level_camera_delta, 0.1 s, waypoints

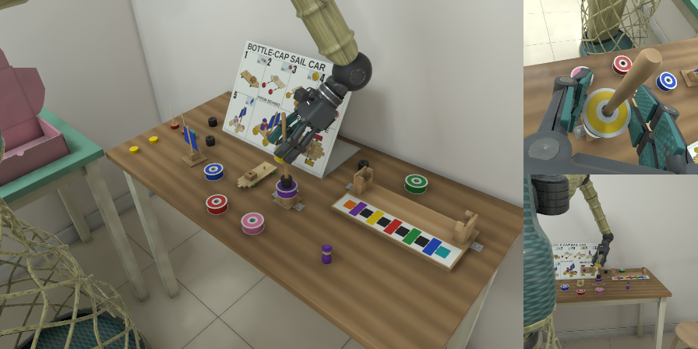R 8 547 822, -70 69 -17, -23 1 97, 55. Camera 721, -5 61 79, 100 7 0

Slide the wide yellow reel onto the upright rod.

R500526499500501499496
